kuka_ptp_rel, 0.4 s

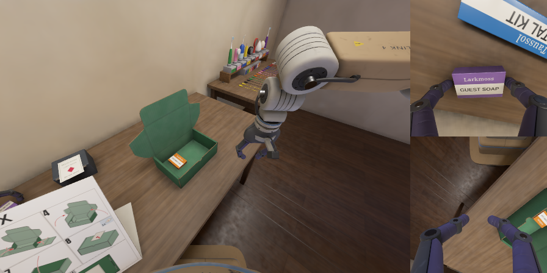R joints 114 19 -97 105 -84 14 86, 390 -151 192, 10 0 -99, 0 100 0, 31, tips 0 -24 146, 0 23 147. L joints 96 81 -123 58 -58 7 53, 266 738 16, 6 18 -98, -95 31 0, 89, tips 0 52 146, 0 -53 146. Torso joints 465. Base. Head 0 44. Camera 106 3 558, 72 0 -70, 0 -100 0

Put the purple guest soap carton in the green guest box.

R: PTP_REL {A1 0.01, A2 0.05, A3 0.02, A4 0.10, A5 0.00, A6 -0.01, A7 0.05}
R: GRIP(31.4)
L: PTP_REL {A1 0.07, A2 0.07, A3 0.01, A4 0.11, A5 -0.04, A6 -0.09, A7 0.00}
L: GRIP(77.7)
L: SET_index({index_x 0.0, index_y 4.8, index_z -0.2})
